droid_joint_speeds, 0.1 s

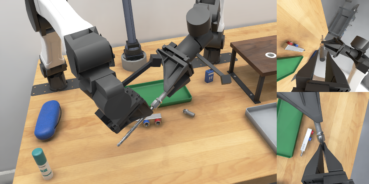R joints 22 34 70 72 63 88, 416 -32 118, -12 45 -89, 91 40 8, 8. L joints 34 -10 136 -7 63 -95, 389 31 148, 39 -81 -44, 34 -32 89, 26. Camera 910 -123 565, -79 11 -61, 19 98 -7

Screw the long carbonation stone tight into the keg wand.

[0.00, 0.00, 0.00, 0.00, 0.00, 0.00, 0.95, -0.03, 0.15, -0.44, 0.30, -0.05, 2.14, 0.64]
